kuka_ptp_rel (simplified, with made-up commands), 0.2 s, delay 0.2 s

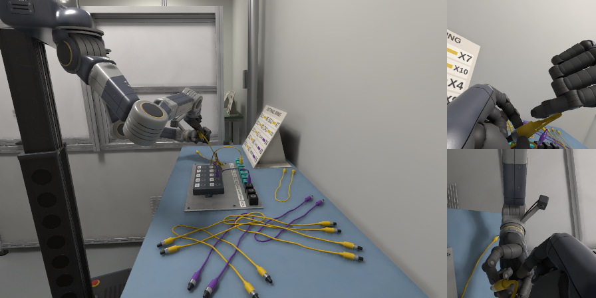R joints 48 53 -91 100 81 -41 -80, 479 3 195, 57 30 -76, -30 94 15, 12, tips 15 28 124, 15 66 125, 7 44 74, -9 40 66, -21 39 59. L joints -26 18 43 60 85 -81 -46, 493 1 152, -16 -96 -22, -86 24 -45, 3, tips 18 -34 106, 18 -58 108, 7 -45 62, -10 -43 56, -22 -42 50. Torso joints 727. Base. Camera 190 -1059 405, 34 90 -26, 93 -36 -1

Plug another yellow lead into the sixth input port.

R: PTP_REL {A1 -0.10, A2 -0.75, A3 -0.41, A4 -0.76, A5 -0.09, A6 0.47, A7 -0.93}
R: GRIP(12.6)
L: GRIP(0.0)
